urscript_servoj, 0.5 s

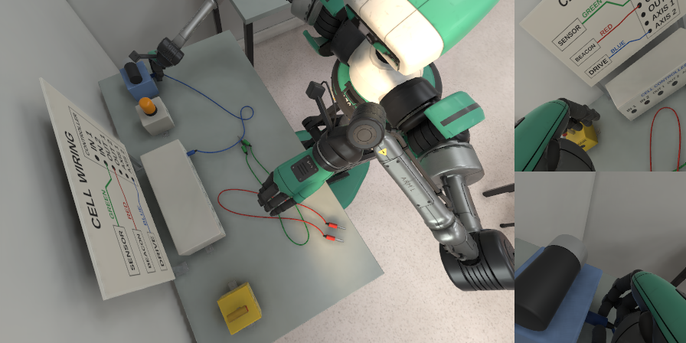R joints 118 62 -120 85 -125 75 -50, 621 -498 35, 36 -1 -93, -3 -100 -1, 3, tips 17 34 106, 19 59 108, 6 45 63, -10 43 57, -22 42 51. L joints 125 56 -73 121 85 -98 63, 462 156 296, 0 0 -100, -100 0 0, 96, tips 15 12 123, 21 -106 124, 4 -106 125, -13 -107 122, -28 -104 102. Torso joints 165. Base. Camera 583 254 814, -15 -28 -95, -88 47 0
servoj([2.0534, 1.0903, -2.0890, 1.4751, -2.1741, 1.3104, -0.8735]) # right
rq_move(248) # right
set_thumb([0.017, 0.034, 0.106]) # right
set_index([0.019, 0.059, 0.108]) # right
set_middle([0.006, 0.045, 0.063]) # right
set_ring([-0.010, 0.043, 0.057]) # right
set_little([-0.022, 0.042, 0.051]) # right
servoj([2.1884, 0.9767, -1.2746, 2.1052, 1.4878, -1.7127, 1.1018]) # left
rq_move(0) # left
set_thumb([0.015, 0.012, 0.123]) # left
set_index([0.021, -0.106, 0.124]) # left
set_middle([0.004, -0.106, 0.125]) # left
set_ring([-0.013, -0.107, 0.122]) # left
set_little([-0.028, -0.104, 0.102]) # left
set_torso([0.165])
set_base([0.000, 0.000, 0.0000])

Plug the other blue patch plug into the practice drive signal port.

servoj([2.0534, 1.0894, -2.0884, 1.4742, -2.1735, 1.3119, -0.8741]) # right
rq_move(242) # right
set_thumb([0.017, 0.033, 0.106]) # right
set_index([0.019, 0.061, 0.107]) # right
set_ring([-0.010, 0.044, 0.056]) # right
set_little([-0.021, 0.042, 0.051]) # right
rq_move(6) # left
set_index([0.018, -0.106, 0.124]) # left
set_middle([0.004, -0.075, 0.118]) # left
set_ring([-0.013, -0.084, 0.120]) # left
set_little([-0.027, -0.094, 0.106]) # left
